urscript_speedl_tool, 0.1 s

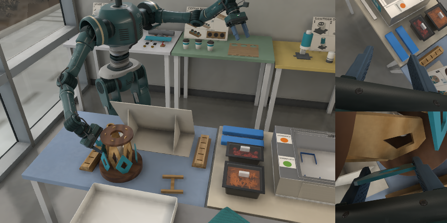R -318 945 1117, 60 78 17, -46 51 -73, 68. L 377 542 1493, 33 77 -55, -85 -1 -52, 58. Base. Camera 1055, -1 56 83, 100 2 0

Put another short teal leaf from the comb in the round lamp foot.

speedl(in_tool([-0.008, 0.013, 0.023, 0.00, 0.00, 0.00]), a=5) # right
rq_move(120) # right
speedl(in_tool([0.000, 0.000, 0.000, 0.00, 0.00, 0.00]), a=5) # left
rq_move(121) # left
set_base([0.000, 0.000, 0.00])
